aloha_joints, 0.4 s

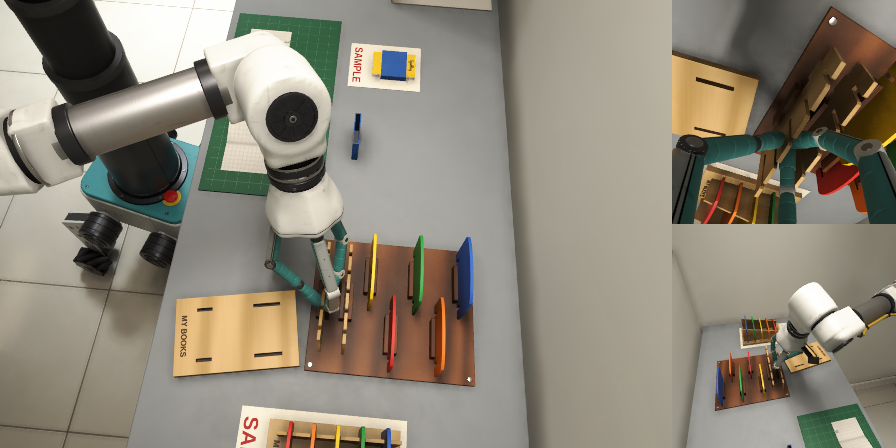R joints 25 33 -44 98 18 -94 27, 579 -316 52, 24 -30 -92, 95 24 17, 0, tips 0 -5 198, 3 5 199, -3 6 199. Torso joints 521. Base. Camera 649 -512 698, -13 42 -90, 94 33 2
[0.439, 0.580, -0.766, 1.707, 0.311, -1.640, 0.466, 0.00, 0.000, -0.005, 0.198, 0.003, 0.005, 0.199, -0.003, 0.006, 0.199, 0.521, 0.000, 0.000, 0.000]

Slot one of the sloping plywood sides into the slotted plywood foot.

[0.448, 0.594, -0.754, 1.751, 0.330, -1.676, 0.448, 0.44, 0.000, 0.034, 0.177, -0.043, -0.026, 0.164, 0.044, -0.026, 0.164, 0.521, 0.000, 0.000, 0.000]
